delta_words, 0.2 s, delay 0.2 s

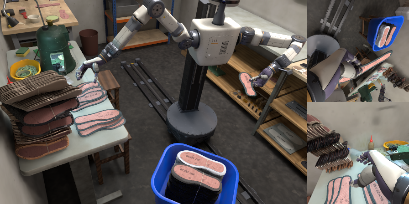R -315 755 1041, -14 68 -72, -99 -16 4, 73, tips 15 2 124, 21 88 125, 4 92 126, -13 92 121, -27 87 109. L 629 784 1137, -97 1 -25, -4 -99 13, 0, tips 15 -36 125, 21 -52 126, 4 -50 125, -12 -49 121, -28 -49 109. Base. Camera 1706, 4 65 76, 100 -6 0

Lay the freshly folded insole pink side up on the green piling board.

R right 77 down 37 near 25 tipnear 8 ccw 1 tipright 25 close 21t500510500i500490500m500488500r500488500l500494500 L left 11 near 13 cw 9 tipleft 1t500489497i499507497m500504498r500500500l500500500 B500500500
